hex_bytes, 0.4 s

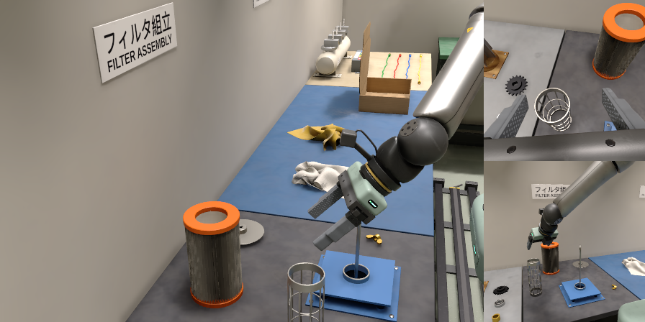R 115 476 754, -72 69 2, 3 0 100, 92. Camera 1545, -2 42 91, 100 4 0

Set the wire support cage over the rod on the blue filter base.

7887048CE8987CE76229E
